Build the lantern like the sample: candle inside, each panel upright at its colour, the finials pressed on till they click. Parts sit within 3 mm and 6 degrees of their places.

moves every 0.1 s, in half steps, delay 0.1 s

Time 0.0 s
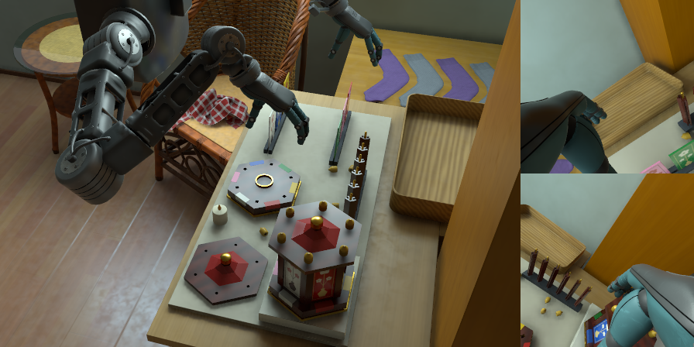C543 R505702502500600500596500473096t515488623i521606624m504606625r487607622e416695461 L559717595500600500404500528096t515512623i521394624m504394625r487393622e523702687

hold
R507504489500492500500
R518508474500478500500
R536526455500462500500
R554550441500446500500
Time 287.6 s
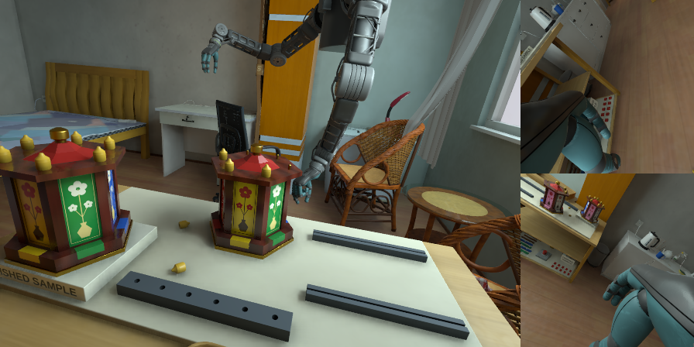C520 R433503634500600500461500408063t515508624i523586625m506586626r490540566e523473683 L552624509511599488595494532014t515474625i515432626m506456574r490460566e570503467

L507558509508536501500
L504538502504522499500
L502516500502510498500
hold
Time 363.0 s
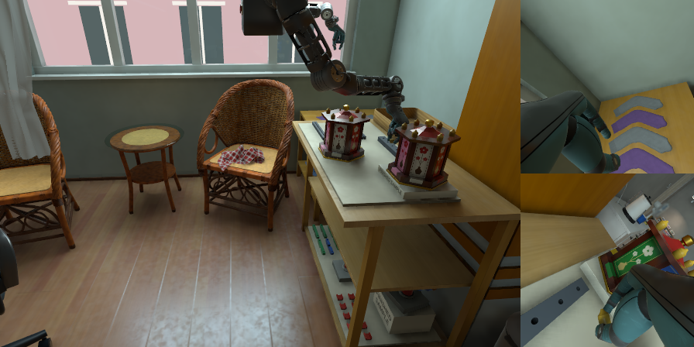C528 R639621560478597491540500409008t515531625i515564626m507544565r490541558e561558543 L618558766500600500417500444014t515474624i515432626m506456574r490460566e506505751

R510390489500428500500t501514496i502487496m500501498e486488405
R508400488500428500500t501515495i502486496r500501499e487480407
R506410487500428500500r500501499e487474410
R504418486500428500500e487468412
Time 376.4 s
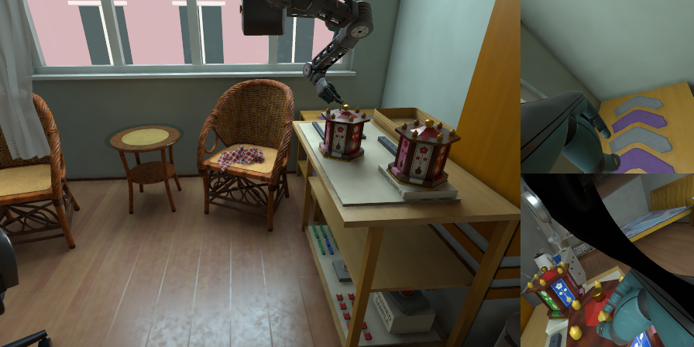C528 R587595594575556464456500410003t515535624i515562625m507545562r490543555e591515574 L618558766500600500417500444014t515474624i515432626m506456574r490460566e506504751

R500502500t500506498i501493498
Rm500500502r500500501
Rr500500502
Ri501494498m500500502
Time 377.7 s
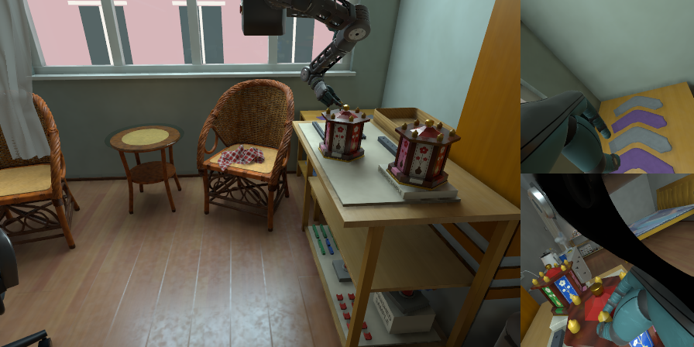C528 R587597594577553464458499409004t514534624i515562625m507545564r490543557e589517576 L618558766500600500417500444014t515474624i515432626m506456574r490460566e506504751

R501512498
R500512500
R499510502
R500510500e495514496
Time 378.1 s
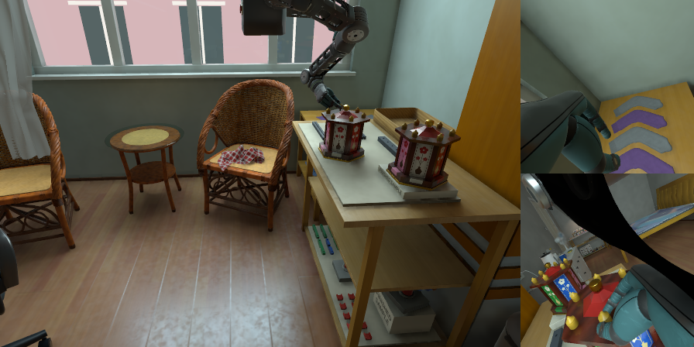C528 R588600594577553464458499409004t514534624i515562625m507545564r490543557e588518578 L618558766500600500417500444014t515474624i515432626m506456574r490460566e506504751

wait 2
R500500500
hold
Rt501505499i501495499m500500501
R500502500t500502500i500498500m500500501
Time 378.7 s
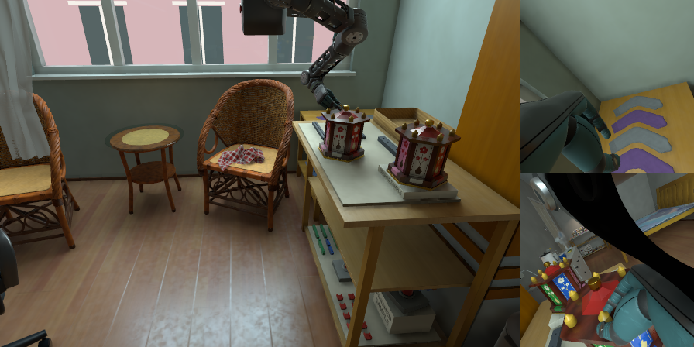C528 R588601594577553464458499409004t514534624i515562625m507545564r490543557e588520577 L618558766500600500417500444014t515474624i515432626m506456574r490460566e506504751

Rt500499500i500501500m500500499
Rt500497500i500503500m500500499
Rt500496500i500504500
hold
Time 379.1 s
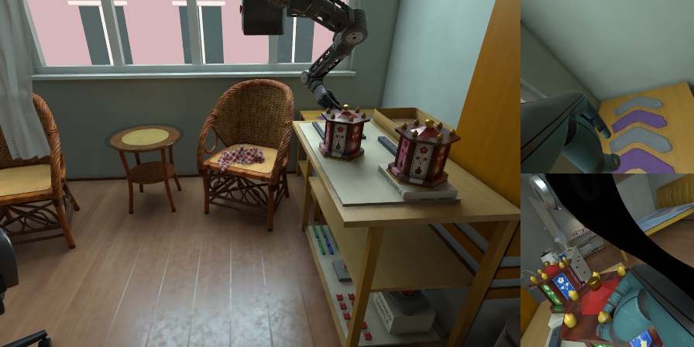C528 R588601594577553464458499409007t514532624i515564625m507545564r490543557e588520577 L618558766500600500417500444014t515474624i515432626m506456574r490460566e506504751

R497498501t500496500i499501500m500500502r500499503
R487482505m500499507r500498506e502486510
R480466510501502503500t501497500m500498505r500498506e507472514
R492468507508512515500m500498504r500499505e518478480
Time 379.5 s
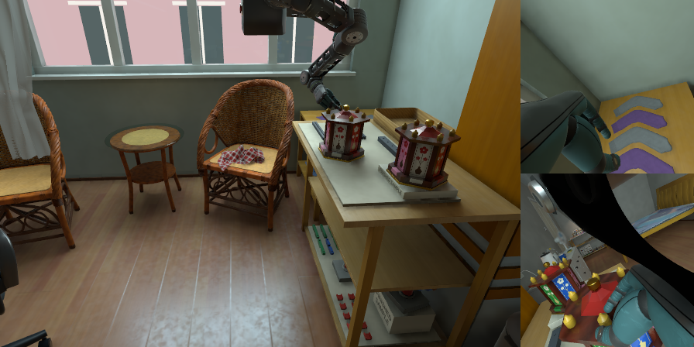C528 R586600595577553464458499409012t514528624i515567625m507544566r490542560e588519578 L618558766500600500417500444014t515474624i515432626m506456574r490460566e506504751

R509476500516522527500i500501500m499499503e526496435
R527480491522532537500r500500502e529504407
R531482490529536542500e529486407
R533482491533538542500m500501502e525474410
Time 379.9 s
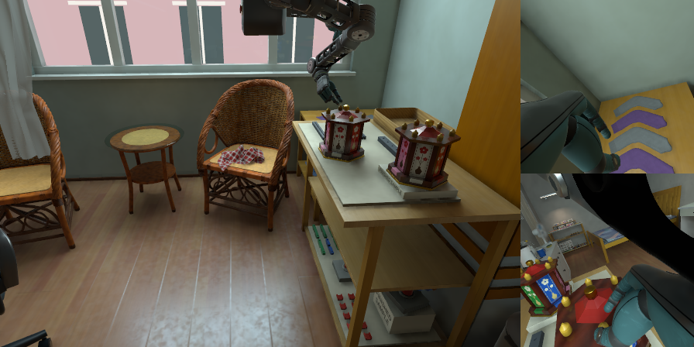C528 R586594595560570460445499417013t515526624i515568625m506542572r490541565e593517566 L618558766500600500417500444014t515474624i515432626m506456574r490460566e506504751

R530484492537538540500i500499500
R525490494540538537500
R521496497542538533500m500501501
R516502499542540529500m500501501
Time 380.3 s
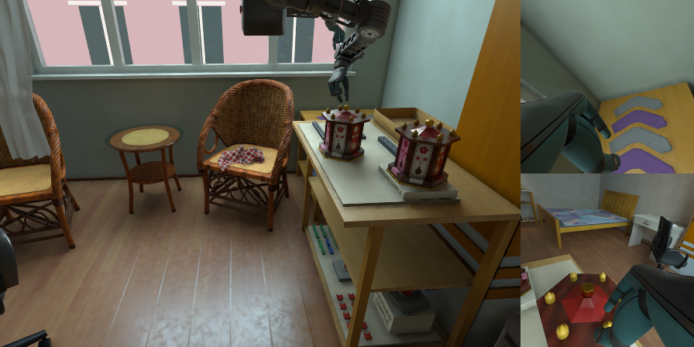C528 R591592594524592471423500436014t515526624i515568626m506543573r490541566e596513547 L618558766500600500417500444014t515474624i515432626m506456574r490460566e506504751

R511506501542538524500
R506512501533534515500
R501512503518526509500
R500508504507514503500
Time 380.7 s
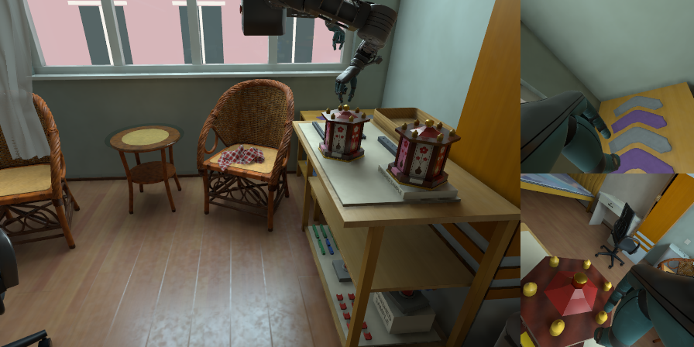C528 R593594595502600496408500460014t515526624i515567626m506543574r490541566e593516530 L618558766500600499417500444014t515474624i515432626m506456574r490460566e506504751

hold
hold
R501500498500500500500
R498500499
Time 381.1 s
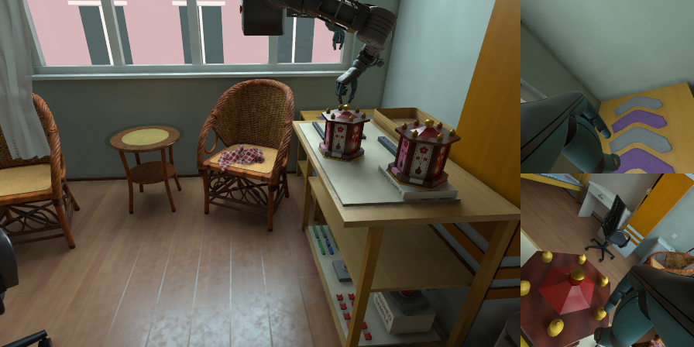C528 R593595596500600499406500466014t515526624i515567626m506544574r490541566e592518528 L618558766500600500417500444014t515474624i515432626m506456574r490460566e506504751

R498502499
hold
R500504500
R500504500
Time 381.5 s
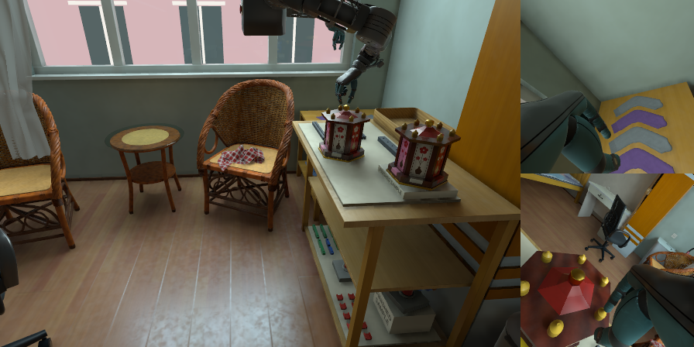C528 R593595596500600499406500466014t515526624i515567626m506544574r490541566e592518528 L618558766500600500417500444014t515474624i515432626m506456574r490460566e506504751

R498508499e502496501
R498512499501500498500
R498514499
R497518496
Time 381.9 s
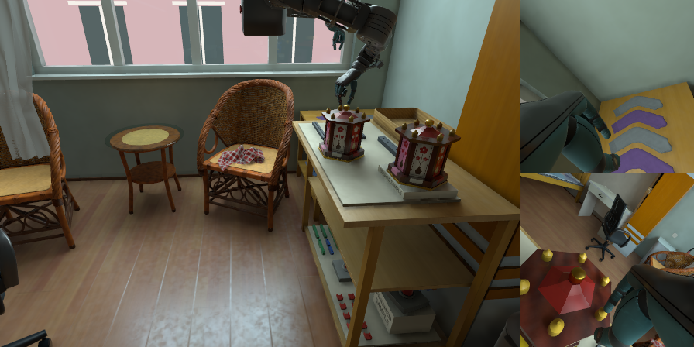C528 R592596596501600499406500466014t515526624i515566625m506544574r490541566e593517528 L618558766500600500417500444014t515474624i515432626m506456574r490460566e506504751

R497524496501500498500
R497528496i500502501
R495530496i500504501
R496534494500500496500i500505502
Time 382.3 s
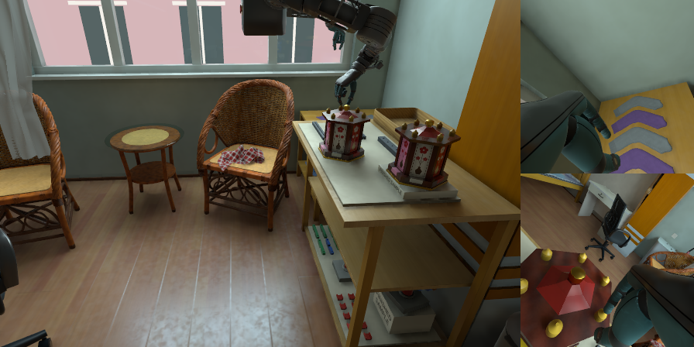C528 R592596596500600499406500466012t515526624i515564624m506544574r490541566e592518528 L618558766500600500417500444014t515474624i515432626m506456574r490460566e506504751

R498534495i500507503
Ri499509504
Ri499510504
Ri499511504
R500532496i499512504
R502522496i499512504
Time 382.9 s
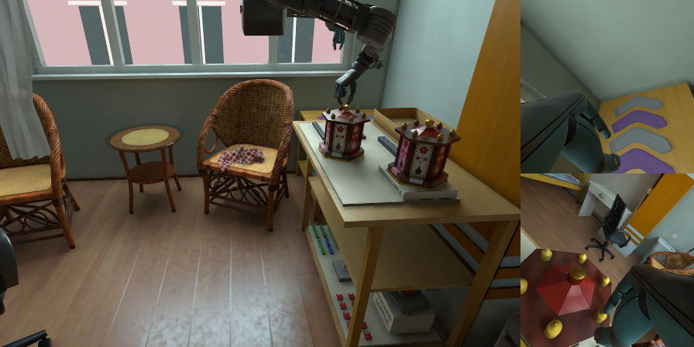C528 R592596595500600499406500466012t515526624i516563624m506544574r490541566e592518528 L618558766500600500417500444014t515474624i515432626m506456574r490460566e506504751

R501510498501500498500i499512504
R500500500i499511503
R500490500
R500486500i500504500
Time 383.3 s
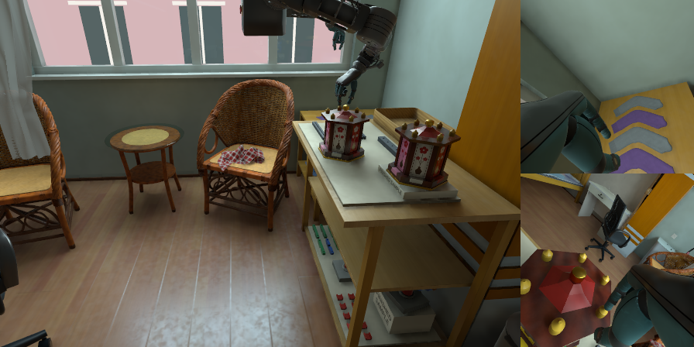C528 R592595596500600499406500466017t515526624i514574628m506544574r490541566e592518528 L618558766500600500417500444014t515474624i515432626m506456574r490460566e506505751

R498486499500500500500i501495498
R488494497i501492498
R479504492
R477510492i500497499
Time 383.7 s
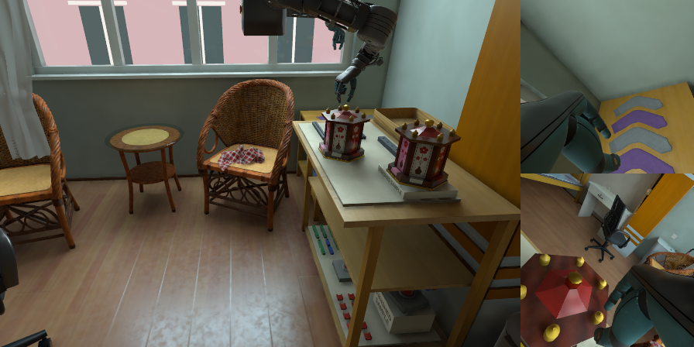C528 R591593595500600499406500466016t515526624i515570626m506544574r490541566e592517527 L618558766500600500417500444014t515474624i515432626m506456574r490460566e506504751

R483514494
R490520498
R496526498e499504506
R500524500
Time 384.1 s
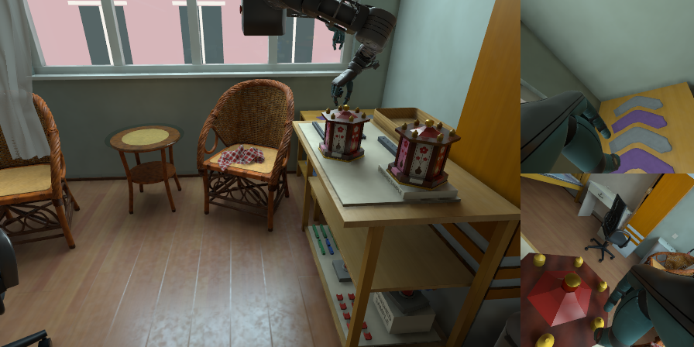C528 R588597594500600499406500466015t515526624i515568625m506544574r490541566e591519526 L618558766500600500417500444014t515474624i515432626m506456574r490460566e506504751

R502516501
R500510500
hold
hold
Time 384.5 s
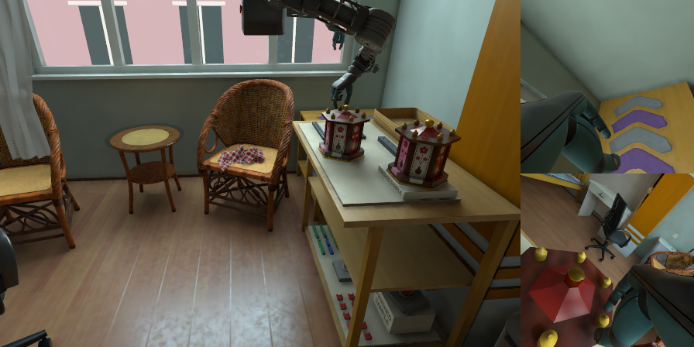C528 R588600594500600499406500466015t515526624i515568625m506544574r490541566e591519527 L618558766500600500417500444014t515474624i515432626m506456574r490460566e506504751

hold
R500502500t500505500i500496500
R500504500
Rt500505500i500495500
Rt500504500i500495500
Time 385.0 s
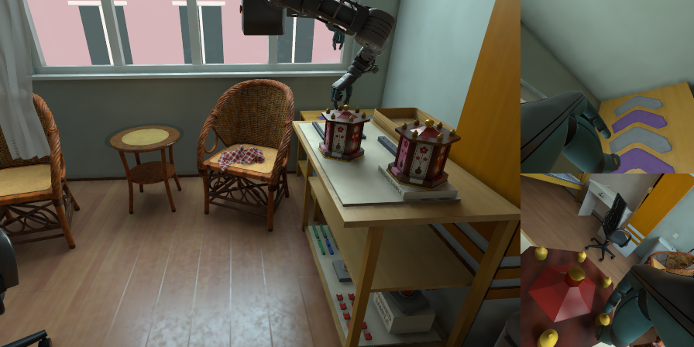C528 R588600594500600499406500466009t515530624i516565625m506544574r490541566e591520527 L618558766500600500417500444014t515474624i515432626m506456574r490460566e506504751

Rt500504500i500495500
Rt500499500i501495500
Rt500505498i500495498
Rt501511497i501491497m500500497r500500497
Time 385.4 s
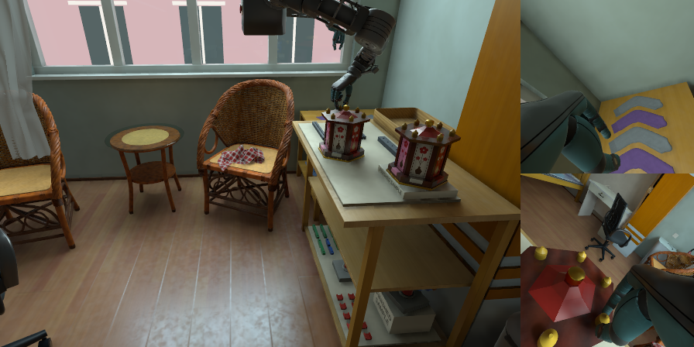C528 R588600594500600499406500466007t515531625i516561626m506544574r490541566e591520527 L618558766500600500417500444014t515474624i515432626m506456574r490460566e506504751

R500498500t502517495i502488495
R500496500t501515495m500500497r500500497
R501494498t501515495i502487495m500500497r500500497
R501494498m500500497
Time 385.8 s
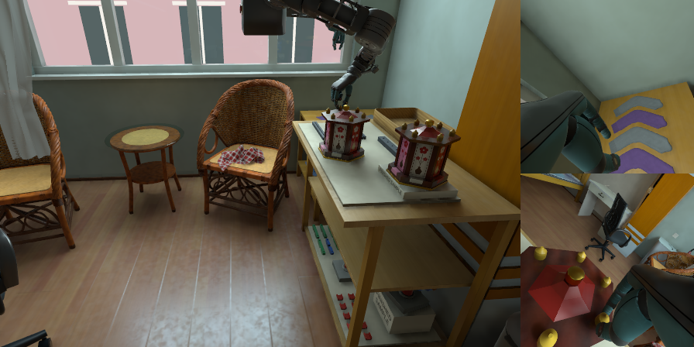C528 R588600594500600499406500466004t515533624i516561625m506544571r490541563e591519527 L618558766500600500417500444014t515474624i515432626m506456574r490460566e506504751

Rt501514496m500500497r500500497
hold
Rm500500497r500501497
hold
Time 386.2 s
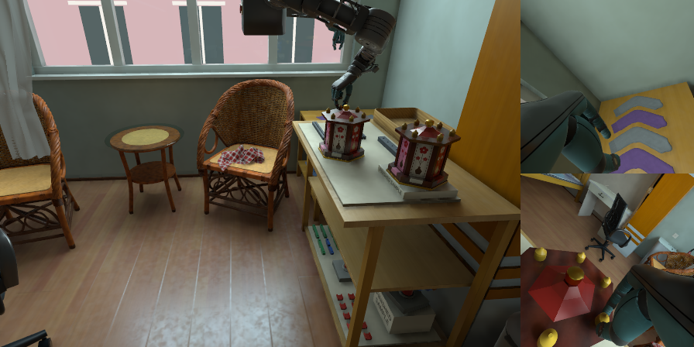C528 R588600594500600499406500466004t515533624i516560625m507544568r490541559e591519526 L618558766500600500417500444014t515474624i515432626m506456574r490460566e506504751

Rt501511497i502490497
R500502500t500504499i500496499m500500501r500499501
R500506500t500499500i500501500m500500502
Rt500497500i500503500
R500502500t500495500i500505500
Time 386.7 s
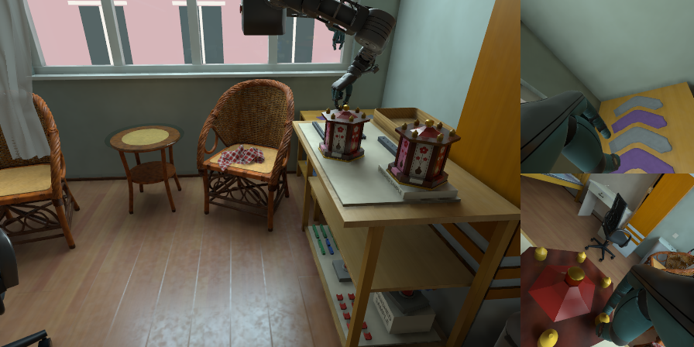C528 R588600594500600499406500466006t515532625i515562625m507544567r490541558e591520527 L618558766500600500417500444014t515474624i515432626m506456574r490460566e506504751

Rt500489500i499511500m500500502r500500504
R500498500t500491500i499508500m500499504r500500505
R500478500m500499505r500500505
R503456504t500499500i500501500r500500504
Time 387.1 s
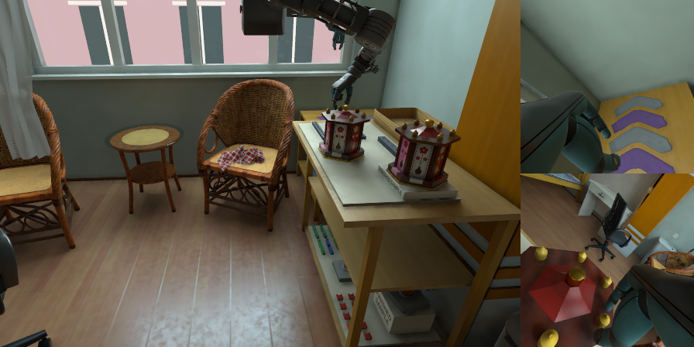C528 R588600594500600499406500466020t515523625i515571625m507544570r490540562e591520527 L618558766500600500417500444014t515474624i515432626m506456574r490460566e506504751

R511436514
R519422529m500501502
R530408543e521460530
R536404550e523454540
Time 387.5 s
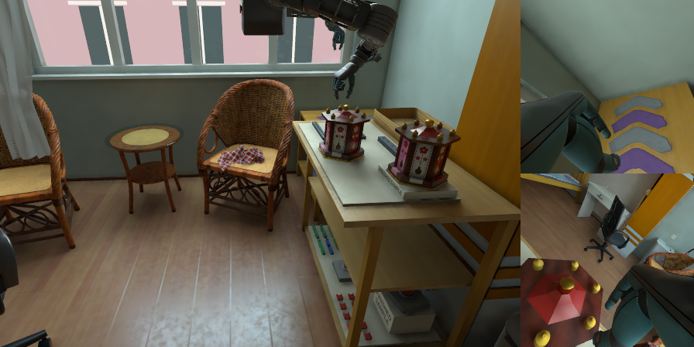C528 R590587597500600499406500466021t515521625i515572625m507543573r490540566e593515527 L618558766500600500417500444014t515474624i515432626m506456574r490460566e506504751

R530414543
R518436528
R507466512
hold
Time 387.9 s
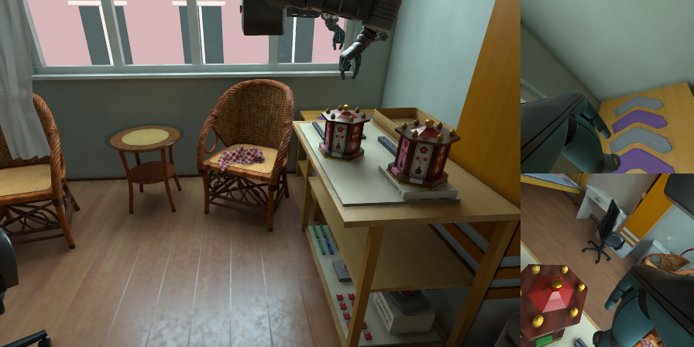C528 R596569606500600499406500465021t515521625i515572625m507544574r490540566e597507534 L618558766500600500417500444014t515474624i515432626m506456574r490460566e506504751

R500500500
hold
hold
hold
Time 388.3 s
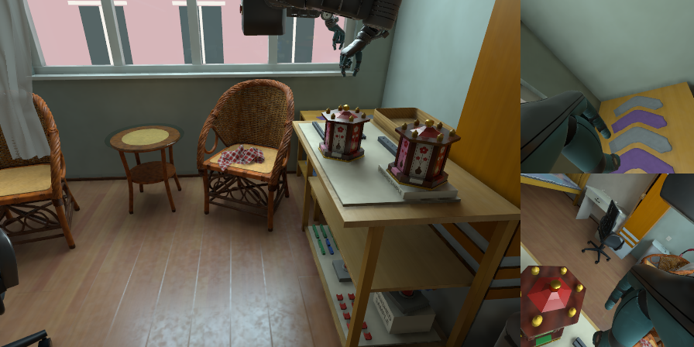C528 R596568606500600499406500466021t515521625i515572625m507544574r490540566e597506534 L618558766500600500417500444014t515474624i515432626m506456574r490460566e506504751

hold
hold
hold
hold
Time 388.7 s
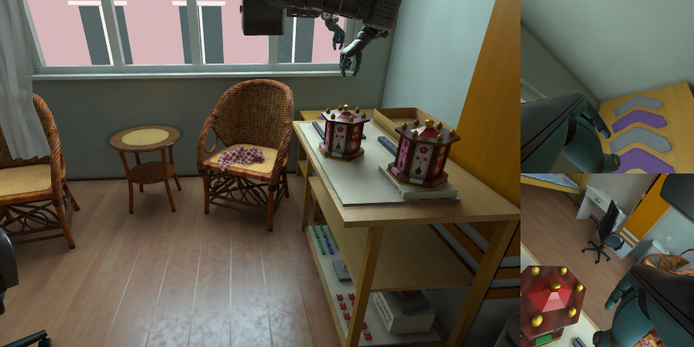C528 R596568606500600499406500466021t515521625i515572625m507544574r490540566e597506534 L618558766500600500417500444014t515474624i515432626m506456574r490460566e506504751

done
